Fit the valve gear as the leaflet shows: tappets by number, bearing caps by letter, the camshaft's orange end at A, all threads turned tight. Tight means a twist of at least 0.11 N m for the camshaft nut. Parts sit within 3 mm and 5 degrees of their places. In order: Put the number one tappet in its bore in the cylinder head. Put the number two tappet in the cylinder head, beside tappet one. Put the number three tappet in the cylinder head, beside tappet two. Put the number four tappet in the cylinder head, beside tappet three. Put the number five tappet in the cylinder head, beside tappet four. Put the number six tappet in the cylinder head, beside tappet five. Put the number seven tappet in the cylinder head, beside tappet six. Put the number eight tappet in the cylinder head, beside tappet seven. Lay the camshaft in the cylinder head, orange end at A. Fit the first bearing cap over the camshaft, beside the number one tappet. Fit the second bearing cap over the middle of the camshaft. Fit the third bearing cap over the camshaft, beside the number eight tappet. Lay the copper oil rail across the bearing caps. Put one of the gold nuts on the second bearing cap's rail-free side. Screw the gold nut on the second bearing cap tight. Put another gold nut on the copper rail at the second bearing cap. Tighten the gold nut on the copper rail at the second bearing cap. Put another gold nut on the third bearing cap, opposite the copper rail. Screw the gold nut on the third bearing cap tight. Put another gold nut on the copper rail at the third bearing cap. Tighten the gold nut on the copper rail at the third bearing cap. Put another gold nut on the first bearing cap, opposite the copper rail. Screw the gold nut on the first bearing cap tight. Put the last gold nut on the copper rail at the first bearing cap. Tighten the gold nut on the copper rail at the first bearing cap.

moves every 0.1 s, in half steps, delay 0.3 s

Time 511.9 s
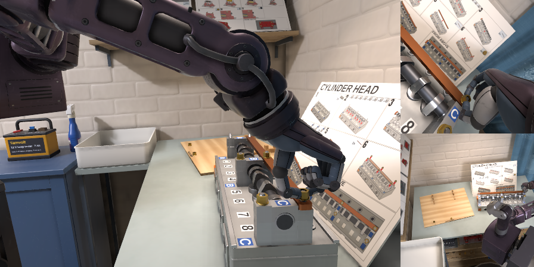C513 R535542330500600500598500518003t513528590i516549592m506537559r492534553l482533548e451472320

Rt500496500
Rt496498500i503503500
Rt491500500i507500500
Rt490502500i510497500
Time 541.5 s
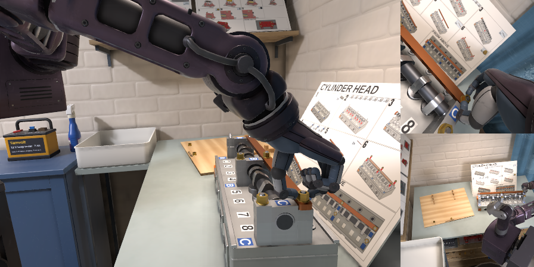C513 R534542330500600500598500518008t516525590i515553592m506537559r492534553l482533548e451472320

Rt497504499i502494499
Rt502507499i497493498
Rt506508498i495492497
Rt506506499
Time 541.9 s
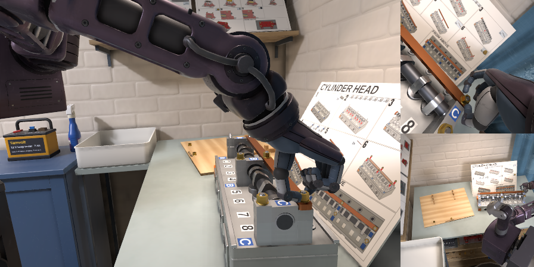C513 R535542330500600500598500518006t506526590i524551592m506537559r492534553l482533548e451472320

Ri497495498
Rt506504498
Ri496495497
Rt507504497
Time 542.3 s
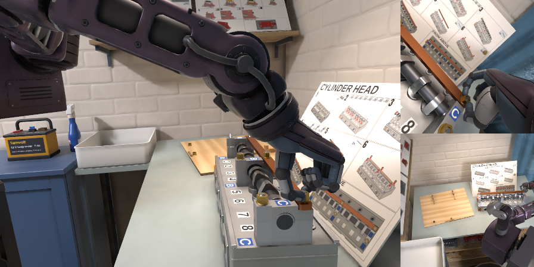C513 R534542330500600500598500518000t507530590i522547592m506537559r492534553l482533548e451472320

Rt507505497i496495497
Rt507505497i497495497
R498500504i497495497
Rt504506497
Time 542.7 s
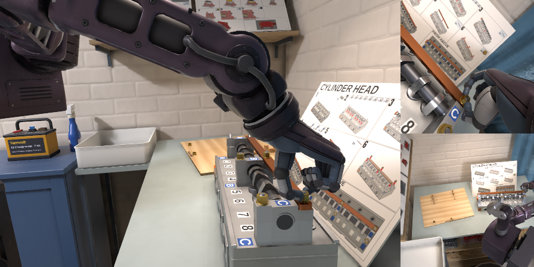C513 R535542330500600500598500518002t509528591i520548592m506537559r492534553l482533548e451472320

Rt502499500i499501500
Rt501497500i499504500
Rt501496500i499505500
Rt498497500i502504500
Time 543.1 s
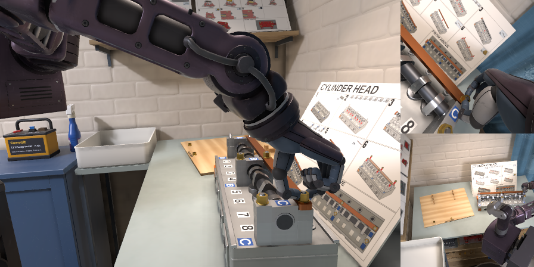C513 R535542330500600500598500518003t515528590i515549592m506537559r492534553l482533548e451472320

Rt494499500i506501500
Rt490501500i509498500
Rt490502500i508496500
Rt495504500i504495499
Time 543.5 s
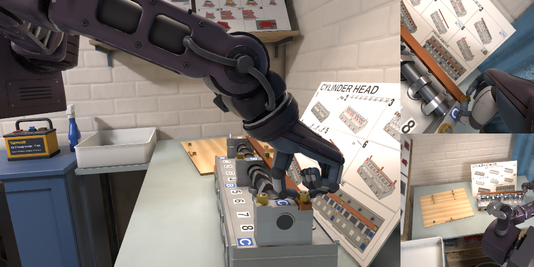C513 R534542330500600500598500518009t515524590i515554592m506537559r492534553l482533548e451472320

Rt501506499i499493498
Rt505508498i496492497
Rt506507499i495493498
Rt505505499
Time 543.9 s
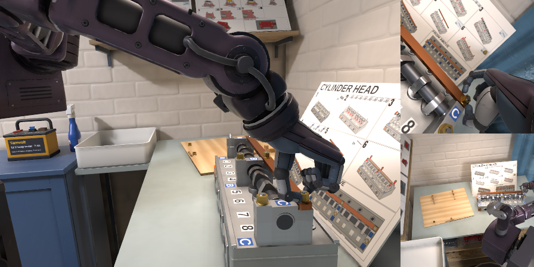C513 R535542330500600500598500518005t505526590i525551592m506537559r492534553l482533548e451472320

Rt506504498
Ri497495497
Rt506505497i496495497
Rt506505497
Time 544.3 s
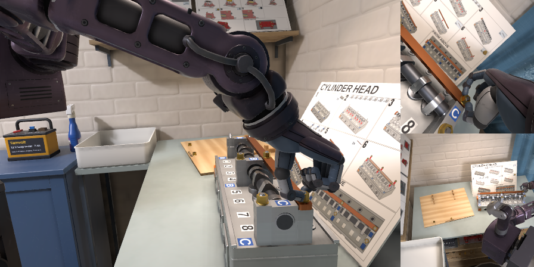C513 R534542330500600500598500518000t507529591i522547592m506537559r492534553l482533548e451472320

Rt506506497i496495497
Rt506506497i498495497
hold
Rt502499500i499501500
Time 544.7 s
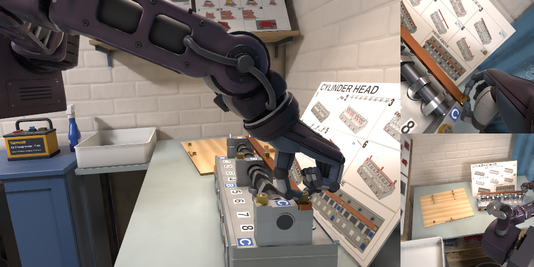C513 R535542330500600500598500518002t511528591i518548592m506537559r492534553l482533548e451472320

Rt501498500i499503500
Rt501496500i499505500
Rt500497499i501504499
Rt495498500i504502500
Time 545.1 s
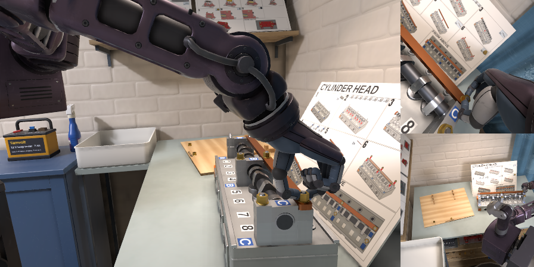C513 R535542330500600500598500518003t515527590i515549592m506537559r492534553l482533548e451472320

Rt491501500i508499500
Rt489502500i509497500
Rt493503500i506496500
Rt499505499i501494499
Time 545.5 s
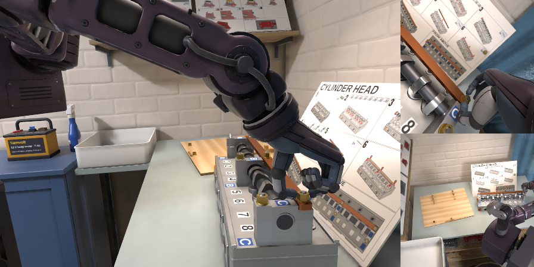C513 R534542330500600500598500518009t515524590i516554592m506537559r492534553l482533548e451472320

Rt504507499i497492498
Rt506508498i495491497
Rt506505499i496495498
hold
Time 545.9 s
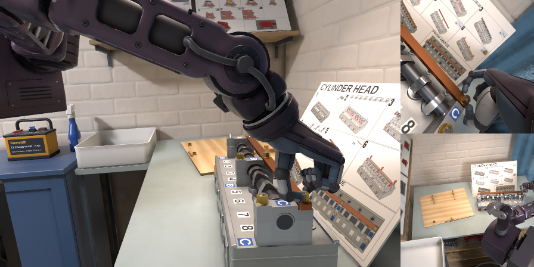C513 R535542330500600500598500518004t505527590i524550592m506537559r492534553l482533548e451472320

Rt506504498i496496497
Rt506505498
Rt506505497i496495497
Rt506505497i497495497
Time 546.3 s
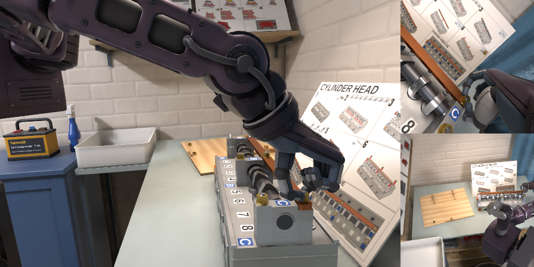C513 R534542330500600500598500518000t507529590i522547592m506537559r492534553l482533548e451472320

Rt506505497i497495497
Rt505506497
Rt504506497
Rt501498500i499502500
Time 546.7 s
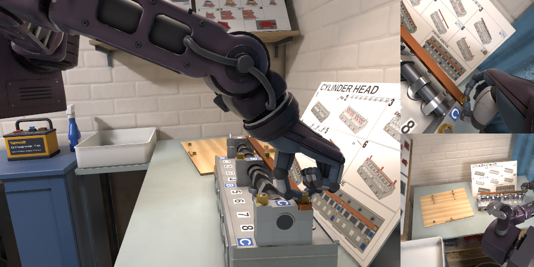C513 R535542330500600500598500518003t512528591i518549592m506537559r492534553l482533548e451472320

Rt501497500i499505500
Rt500496500
Rt497498500i502503500
R500500503t493499500i506500500
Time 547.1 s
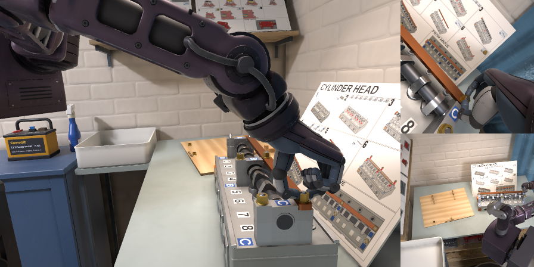C513 R535542330500600500598500518003t515527590i515549592m506537559r492534553l482533548e451472320

Rt490501500i509497500
Rt491502500i508497500
Rt496504500i503495499
Rt502507499i498493498
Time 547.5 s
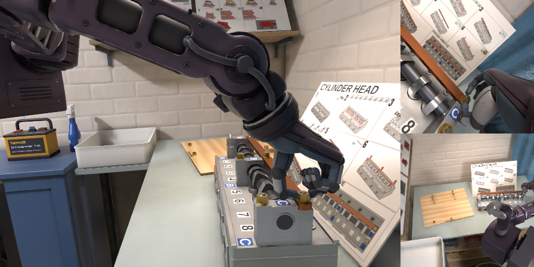C513 R534542330500600500598500518009t512524590i517554592m506537559r492534553l482533548e451472320

Rt505509498i495491497
Rt506506499
hold
Rt506504498
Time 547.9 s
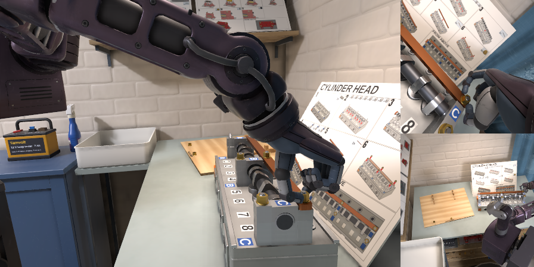C513 R535542330500600500598500518002t505528590i524548592m506537559r492534553l482533548e451472320

Rt506504497i496496497
Rt507504497
Rt507505497i496496497
Ri497495497
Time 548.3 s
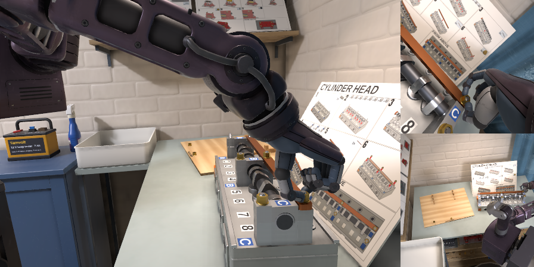C513 R535542330500600500598500518000t507529591i522547592m506537559r492534553l482533548e451472320

Rt505506497
Rt505506497
Rt502499500i498501500
Rt502497500i498503500
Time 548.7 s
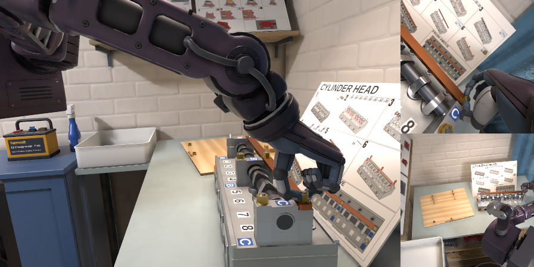C513 R535542330500600500598500518003t512528590i518549592m506537559r492534553l482533548e451472320

Rt502496500i498505500
Rt500497500i501504500
Rt495499500i505502500
Rt491501500i509498500
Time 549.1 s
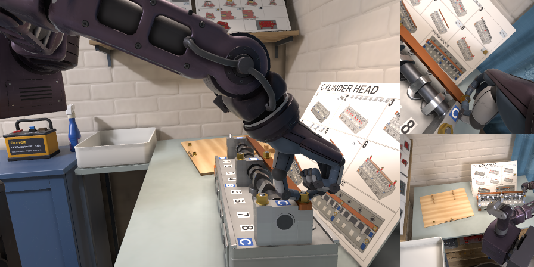C513 R534542330500600500598500518005t514526590i515551592m506537559r492534553l482533548e451472320

Rt490502500i509496500
Rt494503500i505495500
Rt499506499i499494498
Rt504508498i496492497
